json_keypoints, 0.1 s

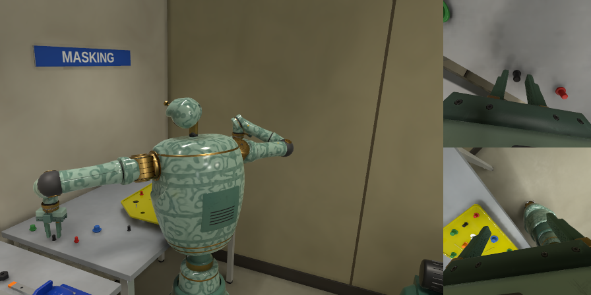R 284 -428 242, -1 0 -100, -98 -18 1, 110. L 352 527 26, 0 0 -100, -58 -81 0, 34. Base. Camera -1124 742 794, 77 -58 -26, -59 -80 3
{"right": {"points": [285.4, -427.8, 361.8, 347.9, -416.9, 240.9, 220.0, -440.0, 242.6]}, "left": {"points": [352.5, 527.6, 145.9, 336.6, 505.5, 26.0, 367.7, 549.1, 25.8]}, "base": [0.0, 0.0, 0.000]}

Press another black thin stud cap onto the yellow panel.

{"right": {"points": [285.7, -428.1, 361.6, 348.1, -416.8, 240.8, 220.3, -440.2, 242.5]}, "left": {"points": [352.6, 527.6, 143.5, 336.9, 505.5, 23.6, 368.0, 549.1, 23.4]}}
